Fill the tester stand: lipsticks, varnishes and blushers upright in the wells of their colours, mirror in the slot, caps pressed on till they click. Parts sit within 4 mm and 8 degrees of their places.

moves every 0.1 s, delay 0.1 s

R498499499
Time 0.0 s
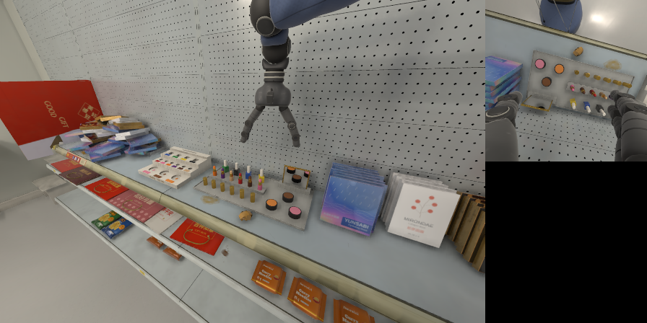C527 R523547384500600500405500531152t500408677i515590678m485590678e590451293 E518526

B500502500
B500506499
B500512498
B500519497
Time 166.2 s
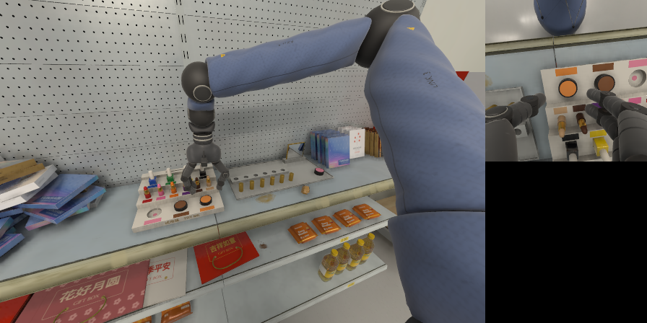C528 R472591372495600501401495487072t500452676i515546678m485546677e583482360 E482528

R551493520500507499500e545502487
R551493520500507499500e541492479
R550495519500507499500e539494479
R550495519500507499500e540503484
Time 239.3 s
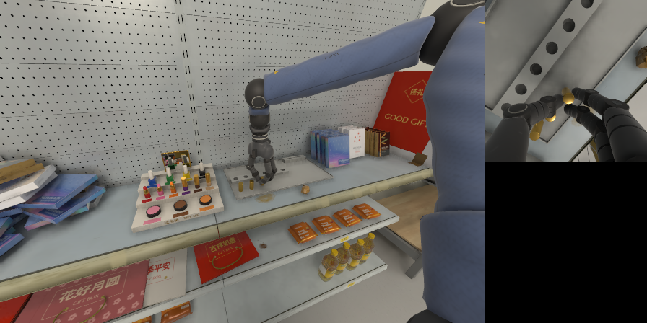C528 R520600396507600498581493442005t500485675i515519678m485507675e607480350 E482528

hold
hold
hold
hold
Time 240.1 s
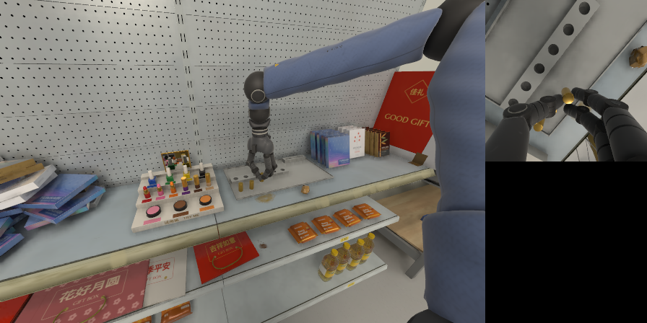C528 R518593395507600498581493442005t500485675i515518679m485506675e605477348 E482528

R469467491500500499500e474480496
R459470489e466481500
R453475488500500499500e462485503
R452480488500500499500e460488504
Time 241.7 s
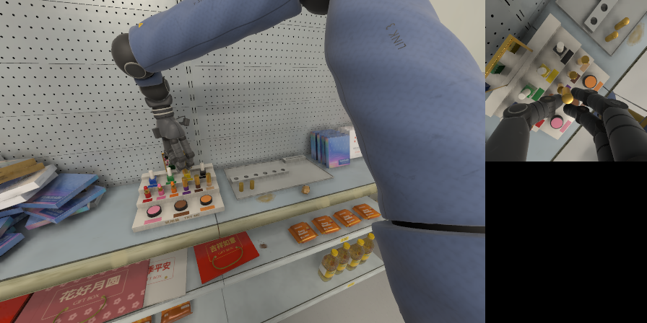C528 R439575376512599499580490441005t500484676i515517678m485506675e533461344 E482528

R472509492500500500500e471507501
R481511494
R490510496501500500500
R497507499
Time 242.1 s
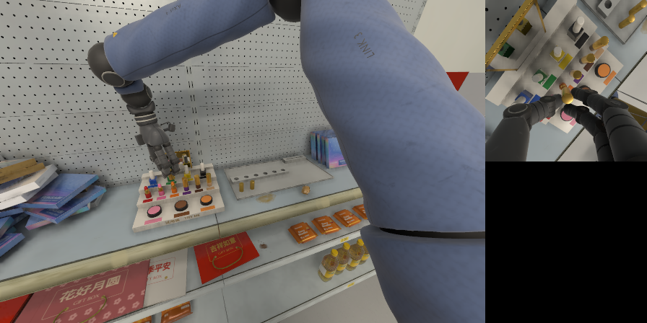C528 R430580374513599499580489441005t500484676i515517678m485506675e524464345 E482528

R500503499
hold
R499499498
hold
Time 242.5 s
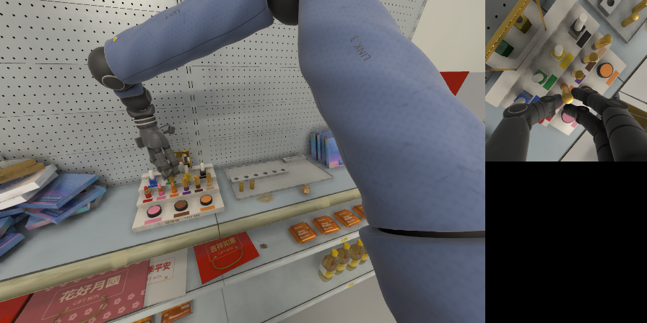C528 R430581374513599500580490441005t500484676i515517678m485506675e524464345 E482528

hold
hold
hold
R500501499499500503500
R501503499499500505500
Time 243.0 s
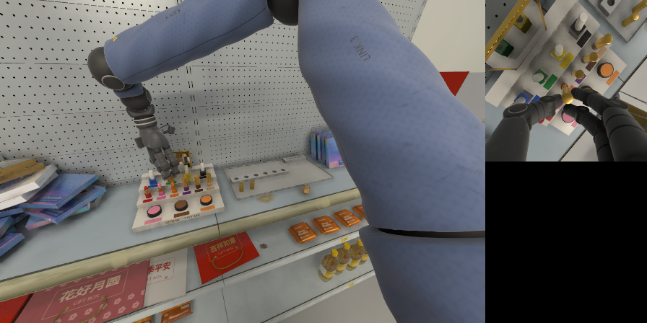C528 R430581374511599499580491441005t500484676i515517678m485506675e526465346 E482528

R502505500
R500506499
R498508498
R498509498
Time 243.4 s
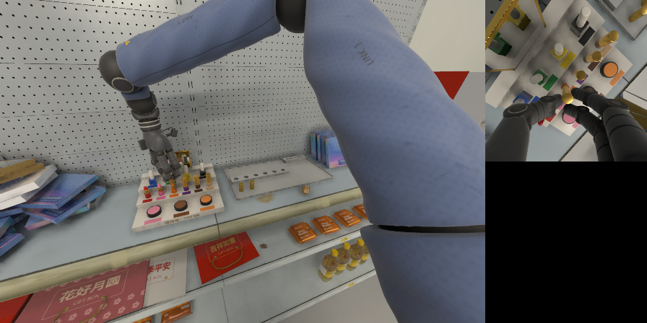C528 R430584374508600499581493441005t500484676i515517678m485506675e528467349 E482528

R500510499
R500510499
R500508499
R499506498
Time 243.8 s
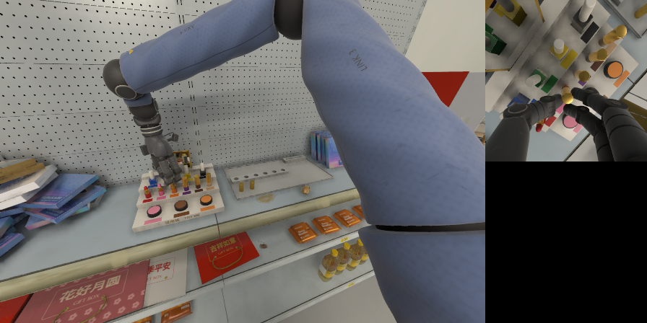C528 R431589374508600498581492441005t500484676i515517678m485506675e528470351 E482528

hold
hold
hold
hold
Rt500505498i500492497
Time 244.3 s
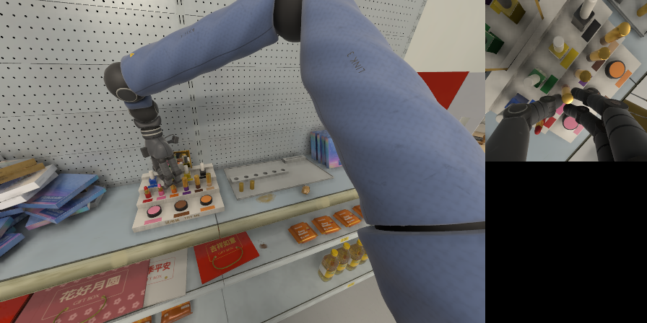C528 R430590374508600499581493441005t500484676i515517678m485506675e528470352 E482528

R500498499t500499500i500499500
Rt500498500i500501500m500502500
R499497499t500497500i500502500m500503500
R499493499t500497500i500504500m500505501
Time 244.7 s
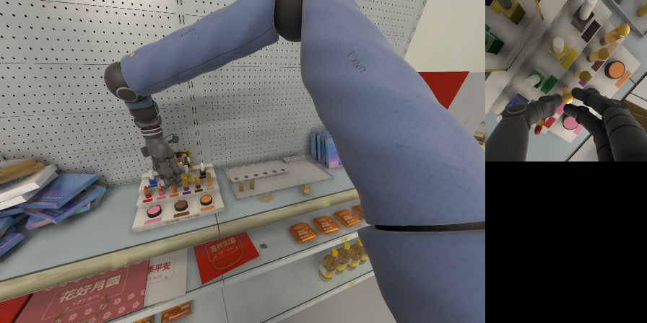C528 R431589374508600499581493441009t500482676i515519678m485507675e528470351 E482528

R500488498t500495500i500505500m500510502
R501485498m500511502
R502485498499500500500i500501500m500510502
R506488497498500500500m500507501
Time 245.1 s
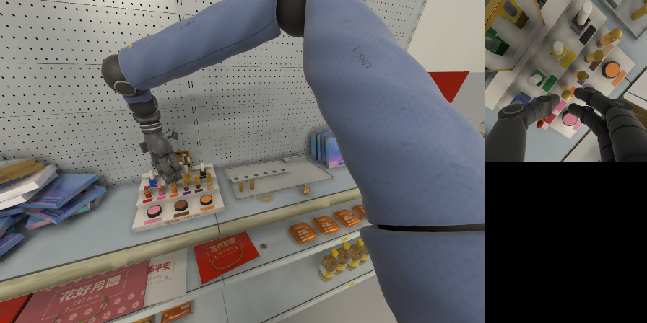C528 R431584374508600498581493441021t500477676i515524678m485518677e529467350 E482528

R509491496497500499500t500499500m500504501
R511495495497500499500
R509498496497500499500
R506502497
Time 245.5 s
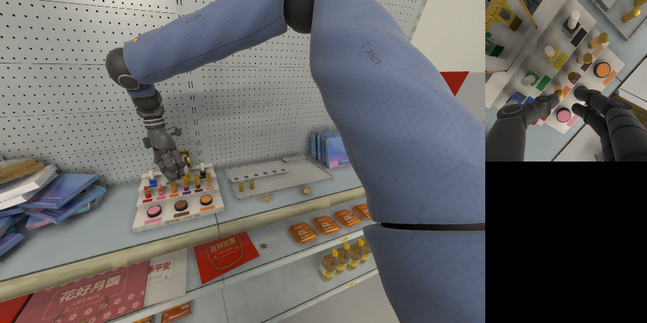C528 R435582373509599494581490442023t500476676i515523678m485521678e533467350 E482528

R502504498m500501500
R500506498
R500506498
R500508498e496504502
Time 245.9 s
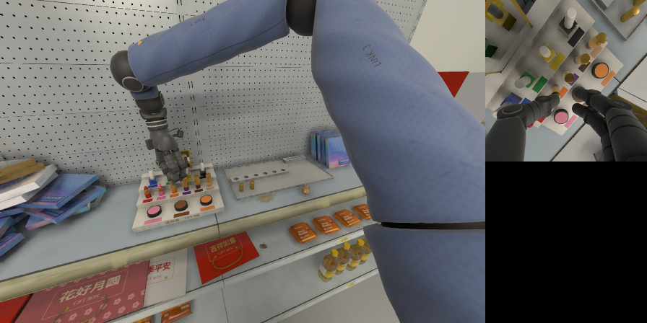C528 R436584373509599494581489442022t500478675i515523678m485522678e534468351 E482528

R500509499t500497502
R500509499
Rt500495503
R501510498t500494504
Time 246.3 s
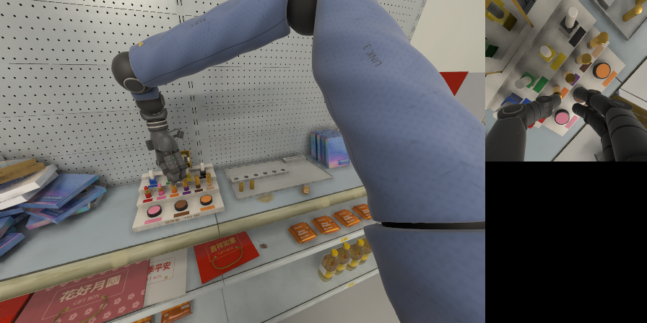C528 R436584373508600495581491442020t500480674i515523678m485522678e534467351 E482528

Rt500493504
Rt500492505
Rt500491505
R501509498t500485504i500504499m500504500
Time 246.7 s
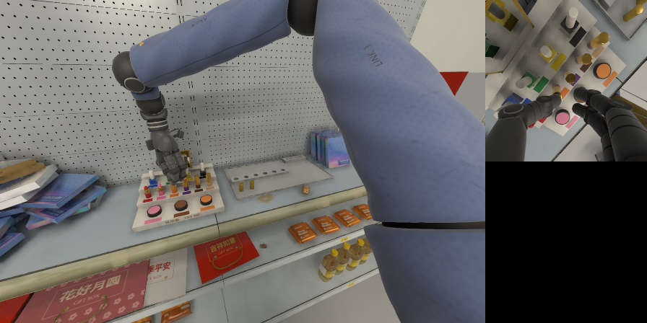C528 R436584374507600495581491442020t500480675i515523678m485522678e534467351 E482528

R501503498t500477504i500510500m500510501
R501496498t500475503m500510500
R503493499t500479502m500507500
R508490500t500488500
